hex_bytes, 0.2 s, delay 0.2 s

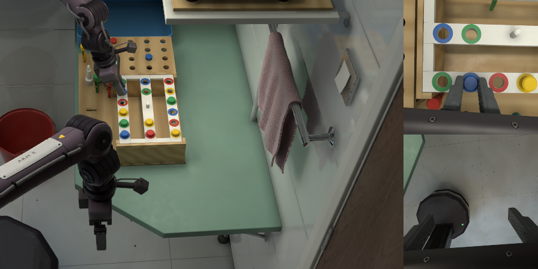R -105 1255 799, 0 100 0, 10 0 -99, 110. L -111 1464 1420, 34 94 2, 6 0 -100, 21. Base. Camera 2317, 7 76 65, 100 -9 0

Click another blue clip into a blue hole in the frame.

7FC8037FF800800800000800800800800800800FFF800800800
